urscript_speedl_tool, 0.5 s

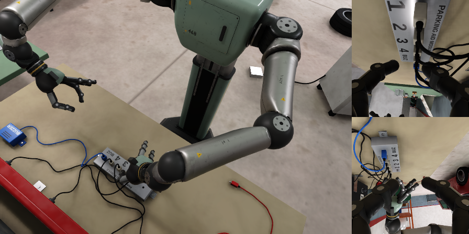R -292 658 498, 64 71 -28, 45 -5 89, 29, tips 0 -24 145, 23 102 129, 0 22 146, -23 103 129. L -81 745 296, -44 80 40, -62 5 -78, 29, tips 0 24 145, 23 -101 131, 0 -23 146, -23 -103 129. Base. Camera 853, 10 81 58, 99 -12 0

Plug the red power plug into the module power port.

speedl(in_tool([-0.001, 0.000, 0.001, 0.00, 0.00, 0.00]), a=5) # right
rq_move(196) # right
set_thumb([0.000, 0.000, 0.000]) # right
set_index([0.000, 0.000, 0.000]) # right
set_middle([0.000, 0.000, 0.000]) # right
set_ring([0.000, 0.000, 0.000]) # right
speedl(in_tool([0.125, -0.121, -0.181, -0.03, -0.14, -1.24]), a=5) # left
rq_move(196) # left
set_thumb([0.000, 0.000, 0.000]) # left
set_index([0.000, 0.000, 0.000]) # left
set_middle([0.000, 0.000, 0.000]) # left
set_ring([0.000, 0.000, 0.000]) # left
set_base([0.000, 0.000, 0.000])
